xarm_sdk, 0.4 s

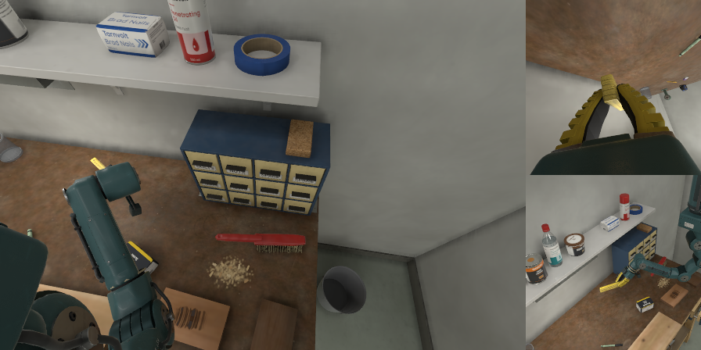R -300 361 1082, -61 33 -72, -48 -88 0, 13. Base. Camera 189 70 1667, -9 55 -83, 99 16 0
arm.set_servo_cartesian([-299.9, 360.8, 1082.2, 179.8, 43.9, -29.0])
arm.set_gripper_position(117)
base.move(0.0, 0.0, 0.0)

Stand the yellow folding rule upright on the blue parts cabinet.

arm.set_servo_cartesian([-239.2, 383.1, 1158.2, 179.5, 44.1, -38.1])
arm.set_gripper_position(59)
base.move(-0.1, 0.0, 0.0)
